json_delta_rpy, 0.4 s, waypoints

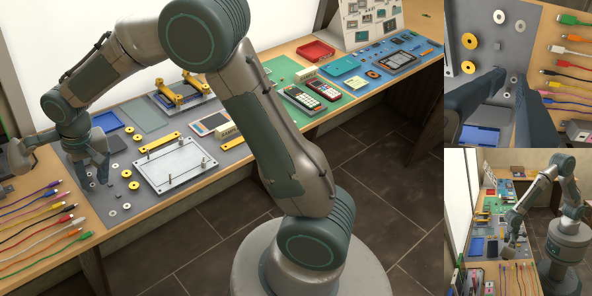R 564 47 30, 0 0 -100, 50 87 0, 23. Base. Camera 22 474 760, 30 -67 -68, -88 -47 6

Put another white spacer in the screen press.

{"arm": {"position": {"x": 0.2, "y": -0.7, "z": -12.5}, "rotation": {"roll": 0.0, "pitch": -0.1, "yaw": 0.0}}}
